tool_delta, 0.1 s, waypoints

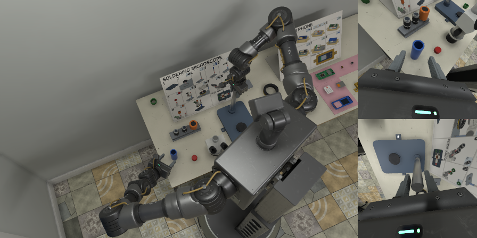R 210 1485 856, -1 100 0, -57 0 82, 36. L -147 1605 539, 40 62 68, 86 -1 -51, 59. Base. Camera 1704, -5 90 43, 100 6 0

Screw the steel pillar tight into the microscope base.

R500500500500500475477 L500500500500499500500
